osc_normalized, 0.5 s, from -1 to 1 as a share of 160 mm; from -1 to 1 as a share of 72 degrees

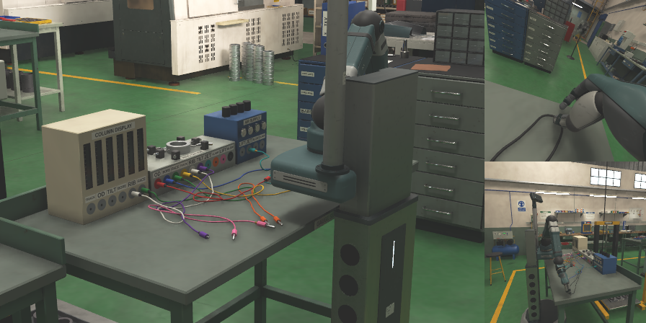R 207 -575 22, 31 -16 -94, -17 -98 11, 6, tips 15 32 124, 16 62 126, 6 44 72. Base. Camera -1112 1775 767, 62 -73 -28, -76 -65 0

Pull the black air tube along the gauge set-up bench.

[0.000, 0.000, 0.217, 0.000, 0.000, 0.000, 0.82, 0.000, 0.000, 0.000, -0.006, -0.012, -0.007, 0.000, 0.000, 0.000, 0.000, 0.000, 0.000]
